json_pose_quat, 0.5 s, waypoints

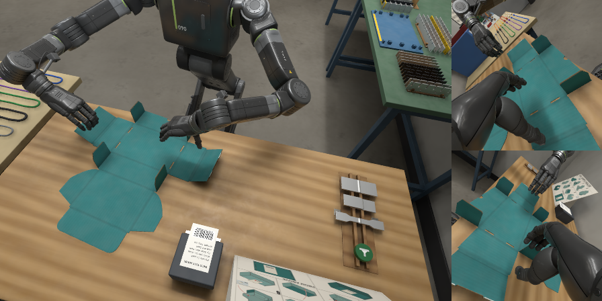R 524 -192 120, -4 10 -99, -1 99 10, 47, tips 15 18 124, 21 82 125, 4 79 125, -12 82 122, -27 78 109. L 465 146 116, 0 -8 -100, 0 100 -8, 96, tips 15 12 123, 21 -106 124, 4 -106 125, -13 -107 122, -27 -101 104. Base. Camera 884 427 762, -55 -17 -82, -36 93 5
{"right": {"position": [0.524, -0.192, 0.120], "rotation": [0.018, 0.005, -0.998, -0.052], "gripper": 0.047, "thumb": [0.015, 0.018, 0.124], "index": [0.021, 0.082, 0.125], "middle": [0.004, 0.079, 0.125], "ring": [-0.012, 0.082, 0.122], "little": [-0.027, 0.078, 0.109]}, "left": {"position": [0.465, 0.146, 0.116], "rotation": [0.001, -0.001, -0.999, 0.041], "gripper": 0.096, "thumb": [0.015, 0.012, 0.123], "index": [0.021, -0.106, 0.124], "middle": [0.004, -0.106, 0.125], "ring": [-0.013, -0.107, 0.122], "little": [-0.027, -0.101, 0.104]}, "base": [0.000, 0.000, 0.000]}

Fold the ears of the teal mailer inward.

{"right": {"position": [0.572, -0.141, 0.124], "rotation": [0.032, 0.005, -0.999, -0.016], "gripper": 0.020, "thumb": [0.015, 0.028, 0.124], "index": [0.021, 0.066, 0.125], "middle": [0.004, 0.063, 0.125], "ring": [-0.012, 0.064, 0.122], "little": [-0.028, 0.065, 0.109]}, "left": {"position": [0.460, 0.059, 0.107], "rotation": [-0.001, -0.001, -1.000, 0.002], "thumb": [0.016, 0.012, 0.123], "index": [0.021, -0.106, 0.125], "ring": [-0.013, -0.106, 0.121], "little": [-0.029, -0.104, 0.102]}}
